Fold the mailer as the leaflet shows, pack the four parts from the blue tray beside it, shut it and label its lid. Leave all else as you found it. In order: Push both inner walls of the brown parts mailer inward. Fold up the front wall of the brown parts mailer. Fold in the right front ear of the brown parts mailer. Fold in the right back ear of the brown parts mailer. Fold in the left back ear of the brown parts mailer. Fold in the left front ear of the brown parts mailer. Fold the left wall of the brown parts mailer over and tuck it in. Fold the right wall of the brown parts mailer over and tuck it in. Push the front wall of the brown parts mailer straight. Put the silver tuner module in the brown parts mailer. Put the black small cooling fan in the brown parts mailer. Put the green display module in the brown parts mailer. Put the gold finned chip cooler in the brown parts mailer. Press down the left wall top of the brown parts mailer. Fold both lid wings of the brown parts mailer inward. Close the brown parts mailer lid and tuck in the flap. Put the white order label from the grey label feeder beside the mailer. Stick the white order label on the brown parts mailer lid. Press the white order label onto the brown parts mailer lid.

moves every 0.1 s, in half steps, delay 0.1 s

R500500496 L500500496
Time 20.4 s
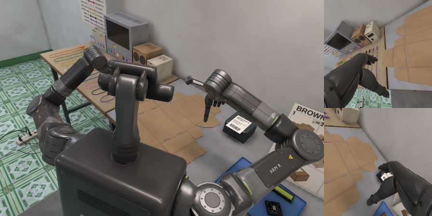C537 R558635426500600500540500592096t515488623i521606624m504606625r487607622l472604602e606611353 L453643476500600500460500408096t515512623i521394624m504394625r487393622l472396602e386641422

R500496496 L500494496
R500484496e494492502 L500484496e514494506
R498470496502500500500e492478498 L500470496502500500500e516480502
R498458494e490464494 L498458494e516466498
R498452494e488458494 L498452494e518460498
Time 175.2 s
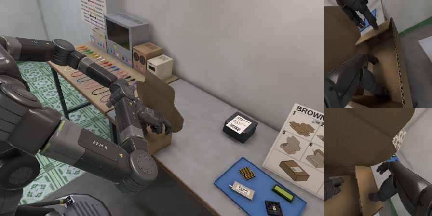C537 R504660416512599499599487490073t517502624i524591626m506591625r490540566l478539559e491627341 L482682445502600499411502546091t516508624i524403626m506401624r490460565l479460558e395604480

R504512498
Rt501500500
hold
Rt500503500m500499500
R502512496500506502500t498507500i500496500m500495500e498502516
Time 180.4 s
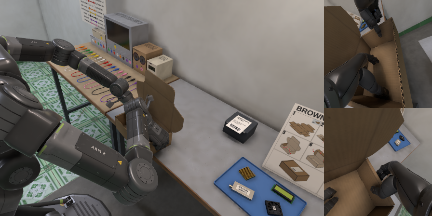C537 R506673411492598517593513467020t518522624i523564623m507550627r490542559l479540554e492625331 L482682445502600499411502546091t516508624i524403626m506401624r490460565l479460558e395604480

R506502498510500508500t500533489i499495499m497479486
R504502498508500508500t500532490r500501498l500501499
Rl500501499
Ri500498499r500501498l500501498
R504502500502500502500t500532489
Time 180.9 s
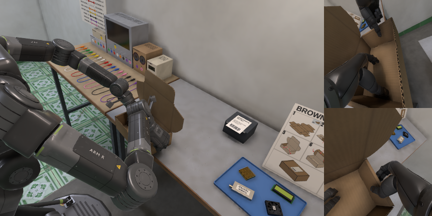C537 R506673411488597523593520468017t519523625i522559623m506550627r490542557l478541552e492625328 L482682445502600499411502546091t516508624i524403626m506401624r490460565l479460558e395604480

hold
Rt500534488i500497499m497477485
Rt500530491m498481488
R504504498t500512498i500499500m499492496
R506506498500500500500t500499500i500501500m500501500
R506506498498498496500t500499500i500502500m500502500
R504504500496494492500t500499499i500503500m500503500
R504504502494492488500t500500499i500503500m500504500
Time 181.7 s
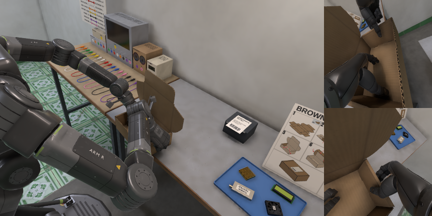C537 R507674411489597523593518468021t519519625i522559622m506550626r490543556l478542551e492625327 L482682445502600499411502546091t516508624i524403626m506401624r490460565l479460558e395604480

R502504504494492486500t499499499i500506501m500506500r500500501l500500501
R502504506492490484500t497496499i501514502m500515499r500500503l500499504
R502504506492490484500t496492499i501520502m500524499r500499504l500499503
R504506506492488482500t495492500i501517502m500522500r500497504l501498505
R502508506492488480500t495494500i501509501m500514500r500498505l500500503
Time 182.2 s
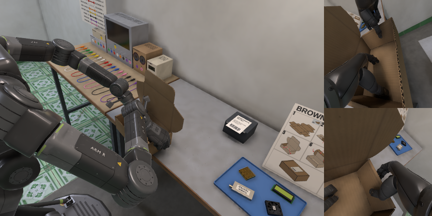C537 R507673412499599517597505475043t518513624i523574624m506566626r490542559l478541554e492625330 L482682445502600499411502546091t516508624i524403626m506401624r490460565l479460558e395604480

R500508506490488478500t495497500i500502501r500499505l500500503
R500508506490488478500t496500500i500498500l500500502
R502510506490486480500t496502500i500496500r500500502e501500526
R502510506492488482500t497503500r500500501
R504506504494488486500t498504500r500500501l501500501
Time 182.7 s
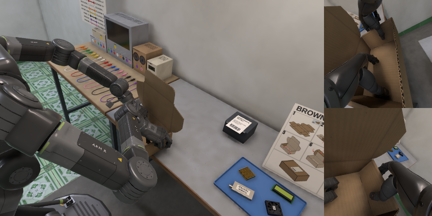C537 R508675414516598509598486486060t514506624i524581625m506580626r490540565l478540558e492626334 L482682445502600499411502546091t516508624i524403626m506401624r490460565l479460558e395604480

R506502500494486490500t499505500
R510498498494486494500t500505500
R510496498492486496500t500506500l500499501
R512494498492488498500t499507500
R512494498490488500500t498509500
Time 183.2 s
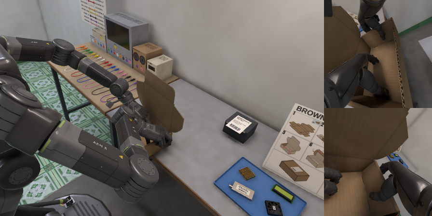C537 R508674414523597506597477499060t515505624i524580626m506580626r490540566l479540559e493624334 L482682445502600499411502546091t516508624i524403626m506401624r490460565l479460558e395604480

R512494498490488500500t497510500
R512492496490490498500t496511500
R512492496492492496500t496508500
R510494494494494496500t496507500
hold
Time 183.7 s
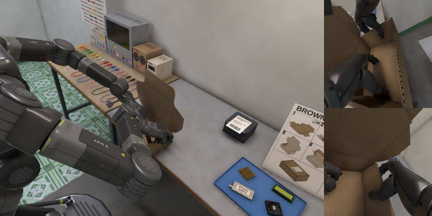C537 R509672414524597500597476510060t520505624i524580626m506580626r490540566l478539560e495622334 L482682445502600499411502546091t516508624i524403626m506401624r490460565l479460558e395604480

R510498496498498498500t495507500
R508500496
Rt494507500
R508502496500498500500t495512500i500495500m500495499r500500499l501500499
R508502496500488502500t496525498i499489498m500489497r500500497l501500497
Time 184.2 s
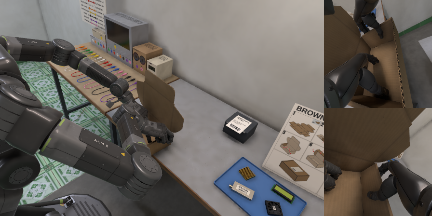C537 R510672414525597500596476512059t521505624i524579626m506579625r490540566l478539560e495622334 L482682445502600499411502546091t516508624i524403626m506401624r490460565l479460558e395604480

R508500494498478504500t497537494i499484497m500484495
R510500494496474508500t496534495i499487498m500489497r500500497l501500497
R512500494494476512500t492528495i500491499m500498500r500500497l501501497e516474488
R512500496492482516500t488516497i501495499m500506502
R512500498488486518500t486509499i502498500m500509503r500500497l500500498
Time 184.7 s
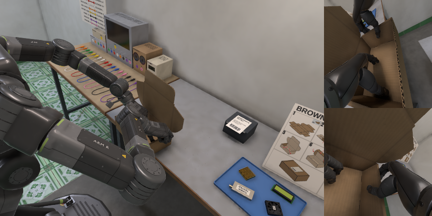C537 R510671414517599501595483527036t531520624i521575625m506566622r490540562l479540555e497618329 L482682445502600499411502546091t516508624i524403626m506401624r490460565l479460558e395604480

R512500498488492518500t485504500i502500500m500508502r500500497l500500498
R510500498488494518500t485501500i502501500m500506501l500500498
Rt485499501i502502501r500501498l500501499
Rt485498501i502503501m500503501r500502500
R504504496498496502500t485498501l500500501
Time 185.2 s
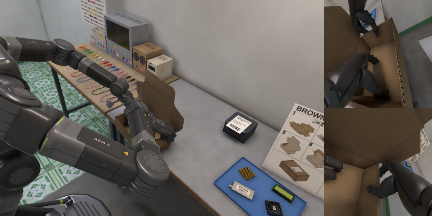C537 R511671414504600495595497531042t530519624i521575625m506576625r490540558l479540553e499614329 L482682445502600499411502546091t516508624i524403626m506401624r490460565l479460558e395604480

R504504496t485497500m500502500r500501502l500500502
Ri502503500r500500503l500499503
R504504496498498502500t485500500i502498500m500496500r500499503
R500506496500510502500t486505500i502495500m500493500
R496510494504524504500t487513499i502491499m500490499r500500499l501500500
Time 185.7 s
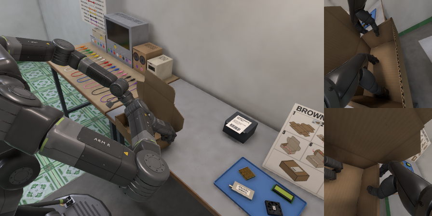C537 R511671414503600495595498530043t529518624i522575625m506576625r490541562l478539556e499614329 L482682445502600499411502546091t516508624i524403626m506401624r490460565l479460558e395604480

R494514494504532504500t489518497i501490498m500491497r500501498l501501498
R494516492504534506500t490512498i500492499m500496499r500500497
R492516492506536504500t491507499i500495499m500501500r499500497l500501498
R492518492506536504500t492502500i500492499m500499501l500500498
R492518492506536504500t493498501i501494500m500499501r500501498l500501498e487520530
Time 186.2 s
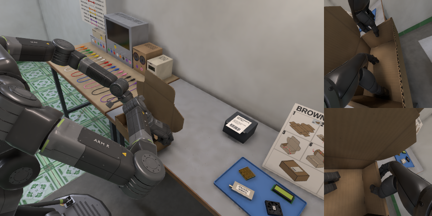C537 R508672414500600501600500500030t522525623i523572625m506568624r490541559l479541553e497619333 L482682445502600499411502546091t516508624i524403626m506401624r490460565l479460558e395604480

R492520492506536506500t495496501i501496500m500499501r500501499l500500499e489518530
R490520494506536506500t496496501i500498500m500501501r500501501l500500501
R492522496506534504500t497497500r500500503l500499502
R494526498504524502500t498497500m500502500r500499503l501499503
R498530496r500499503l501499503
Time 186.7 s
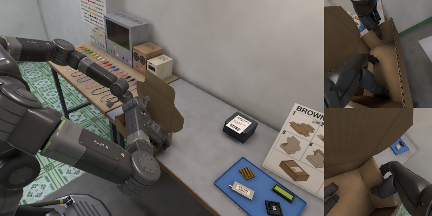C537 R506676413497600507595505470034t518520624i523569625m506568625r490542559l478540554e493624337 L482682445502600499411502546091t516508624i524403626m506401624r490460565l479460558e395604480

R500522498t497499500i501500500r500499503
Rt497501500i500507500m500506500r500500503l500500502
Rt496502500i500507500r500500503l500500502
Ri500506500r500500504
Ri500500501m500500501r500499505l500500503
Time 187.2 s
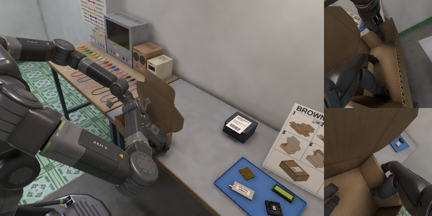C537 R506679413497600508595505468042t517517625i523574625m506574625r490541564l479539557e492626338 L482682445502600499411502546091t516508624i524403626m506401624r490460565l479460558e395604480

Rt498502500i500496500m500496500r500499502
R502506498i500495500
Rt499501500i500494500m500495500
Ri500495500m500495500
Ri500495500
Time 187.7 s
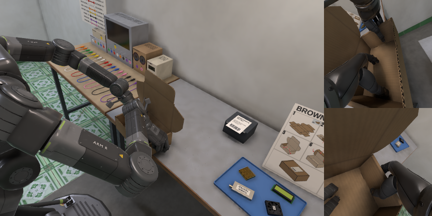C537 R506679413497600508595505468038t517517625i524569626m506569625r490541566l478540560e492626338 L482682445502600499411502546091t516508624i524403626m506401624r490460565l479460558e395604480

Ri500499500m500495500
Rm500495500
Rm500495500
Rm500495500
Rm500495500
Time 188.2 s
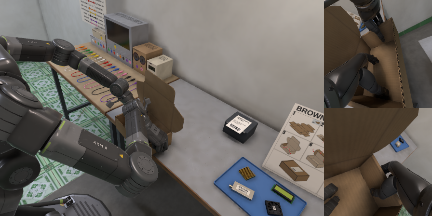C537 R506679413497600508595505468034t517516625i524569626m506562625r490540566l478540560e492626338 L482682445502600499411502546091t516508624i524403626m506401624r490460565l479460558e395604480

Rm500495500
Rm500495500
Rm500495500
Rt499513498i499493498m500496498r500500499l501500499
Rt500529493i498486496m499489494r500500497l501500498
Rt502543485i498479493m499483489l501500497
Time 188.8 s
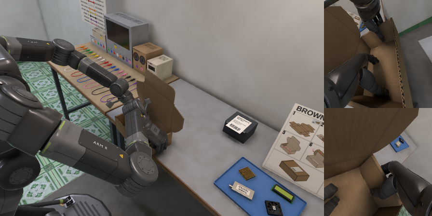C537 R506679413497600508595505468030t517517625i524568626m506556626r490540566l479539560e492626338 L482682445502600499411502546091t516508624i524403626m506401624r490460565l479460558e395604480

Rt502543484i498479493m499482489r500500497
Rt502542483i498478492m500482489r500500497l500500497
R502504500t503539484i497477492m501482490r500500497
Rt504535485i496476491m500480489r500500497l500500498
R500502502t501527488i496477491m499482490r500500497l500501498
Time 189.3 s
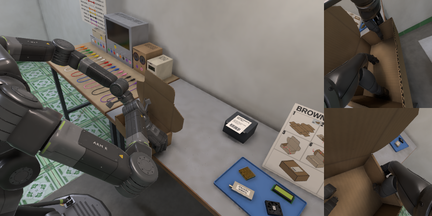C537 R506679412498600507594505467006t518535621i524561624m505550623r490541561l479540555e492626337 L482682445502600499411502546091t516508624i524403626m506401624r490460565l479460558e395604480

R500500502
Rr500501497l500501498
Rt497530486m499487492l500501498
Rt496531485m499489493r500501498l500501498
R498498508
